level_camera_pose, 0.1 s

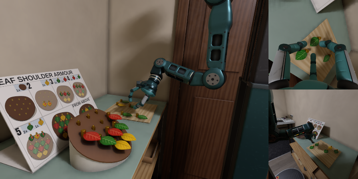R 18 261 828, -56 80 19, -9 -29 95, 42, tips 0 -30 152, 25 15 152, -26 15 152. Base. Camera 356, 1 22 98, 100 -5 0
R505565457444580519491471595042t500500500i500500500m500500500 B500500500

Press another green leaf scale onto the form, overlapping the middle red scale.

R507572462444581520491471595042t500499500
